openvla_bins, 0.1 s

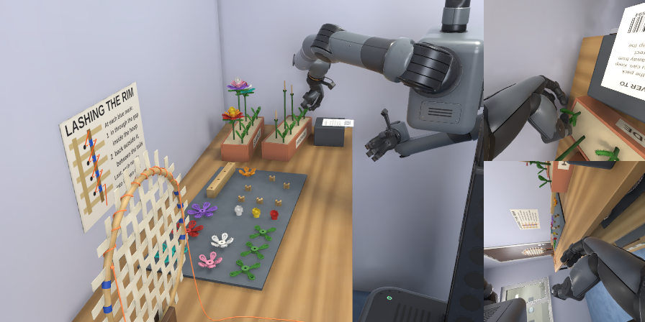R 466 -66 1434, -11 -3 -99, -80 59 7, 50, tips 17 13 124, 27 79 125, 6 80 125, -16 80 121. L 256 -207 1730, -50 77 40, -55 8 -83, 6, tips 17 -30 107, 25 -62 109, 6 -43 74, -13 -40 66. Base. Camera 1491, -5 -91 -41

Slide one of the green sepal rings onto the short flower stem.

128 128 128 128 128 128 134 128 128 128 128 128 128 128 128 128 128 128 128 132 122 125 128 128 128 32 128 133 129 128 123 128 128 128 128 128 128 128 128 128 128
